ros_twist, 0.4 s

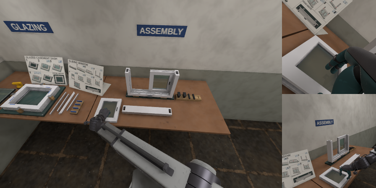R 488 519 60, 23 3 -97, 97 5 23, 53, tips 15 14 122, 24 81 123, 6 82 123, -9 31 78, -18 33 70. Base. Head 5 48. Camera 31 180 873, 67 6 -74, 9 -100 0

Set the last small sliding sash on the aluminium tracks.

twist: {linear: {x: -0.018, y: 0.013, z: -0.024}, angular: {x: -0.02, y: -0.01, z: -0.05}}
gripper: {position: 0.053}
thumb: {thumb_x: 0.000, thumb_y: 0.000, thumb_z: 0.000}
index: {index_x: 0.000, index_y: 0.000, index_z: 0.000}
middle: {middle_x: 0.000, middle_y: 0.000, middle_z: 0.000}
ring: {ring_x: 0.000, ring_y: 0.000, ring_z: 0.000}
little: {little_x: 0.000, little_y: 0.000, little_z: 0.000}
cmd_vel: {linear: {x: 0.000, y: 0.000}, angular: {z: 0.000}}
head: {pan: 0.00, tilt: 0.00}
